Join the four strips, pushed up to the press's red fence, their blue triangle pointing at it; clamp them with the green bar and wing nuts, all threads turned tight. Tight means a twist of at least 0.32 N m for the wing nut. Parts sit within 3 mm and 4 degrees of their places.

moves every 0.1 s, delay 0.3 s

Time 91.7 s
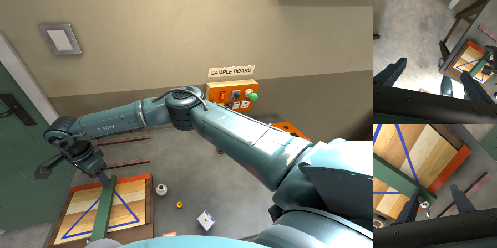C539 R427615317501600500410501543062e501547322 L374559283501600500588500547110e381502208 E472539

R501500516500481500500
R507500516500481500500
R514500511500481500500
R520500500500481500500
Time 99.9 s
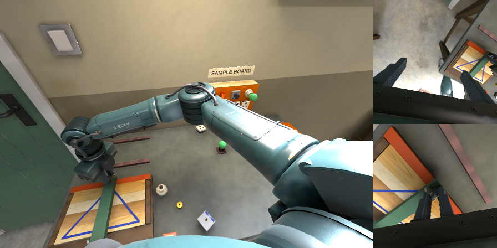C539 R436616318501600500523500597016e508547327 L374560283501600500588499547110e381502208 E472539

R500499500500526500500
hold
R500499500500505500504
hold
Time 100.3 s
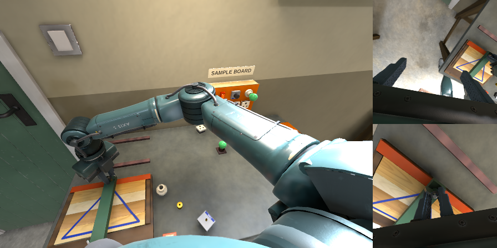C539 R436616318501600500548500588016e508547327 L374560283501600500588499547110e381502208 E472539

hold
hold
hold
R500499500500519500500
R500499500501533500500
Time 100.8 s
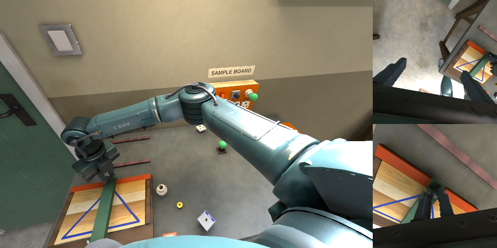C539 R436616318501600500551500586016e508547327 L374560283501600500588499547110e381502208 E472539

R500499500500526500500
R500499500500515500504
hold
R500499500500509500504
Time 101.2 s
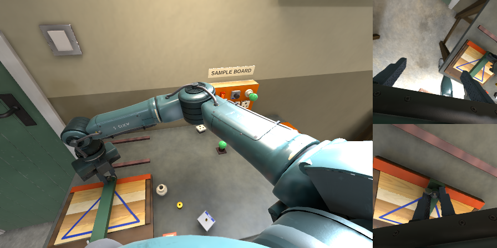C539 R436616318501600500569499573020e508547327 L374560283501600500588499547110e381502208 E472539

hold
hold
R500499500500508500513
hold
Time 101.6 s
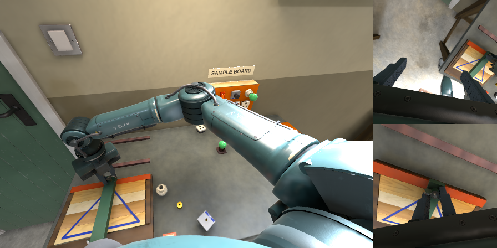C539 R436616318501600500571499570021e508547327 L374560283501600500588499547110e381502208 E472539

hold
R500500500
R500494500500497500500
R499482500500490500500
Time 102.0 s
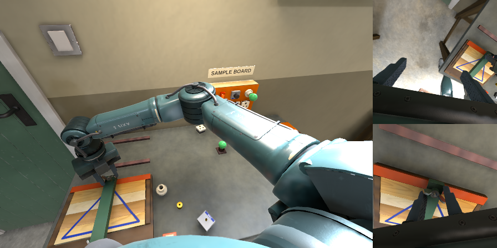C539 R436616319501600500575500566034e508546327 L374560283501600500588499547110e381502208 E472539

R500476495500480500500
R502479486500469500500
R505485479500460500500
R505492475500455500500
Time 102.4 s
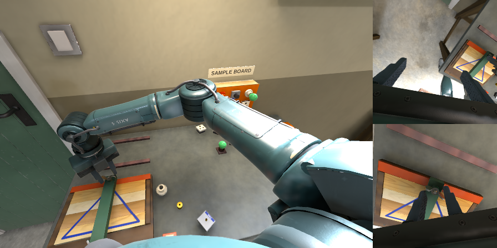C539 R435611319501600500568500573034e508545327 L374560283501600500588499547110e381502208 E472539

R505497474500453500500
R505499473500453500500
R506500473500453500500e497496498
R506500474500452500500
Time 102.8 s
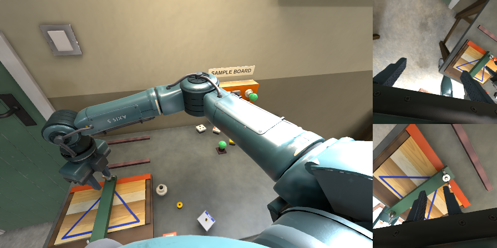C539 R437606309500600500514500599034e509541328 L374560283501600500588499547110e381502208 E472539

R505500474500452499500
R505500473499453499500
R505500473499453500500
R506500474500452500500
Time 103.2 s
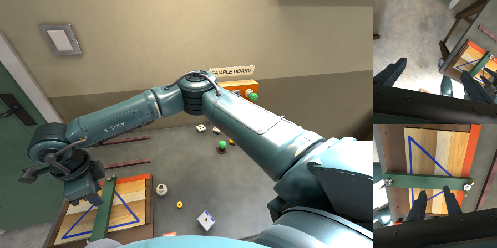C539 R439605298500600501445499584034e508539327 L374559283501600500588499547110e381502208 E472539

R506501473500452500500
R505501473500453500500
R505502474500453500500
R505505474500452499500
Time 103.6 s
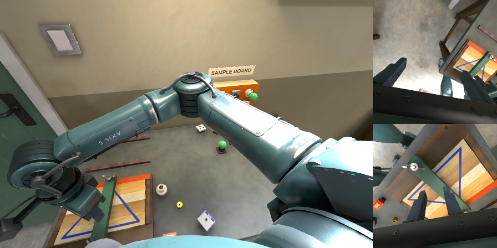C539 R442605286500600501404500527034e505540325 L374559283501600500588499547110e381502208 E472539

R505512479500461499500
R503522486500476500500
R501524494499488500500
R501517498
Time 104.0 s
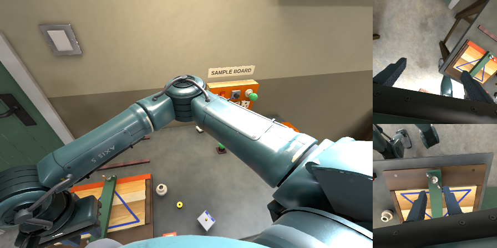C539 R444607275500600501409501459034e501541322 L374559283501600500588499547110e381502208 E472539

R500509500500500500466
hold
hold
hold
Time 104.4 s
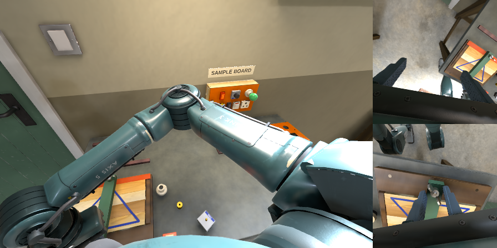C539 R444615272500600500417500444034e499545321 L374559283501600500588499547110e381502208 E472539

hold
hold
hold
hold
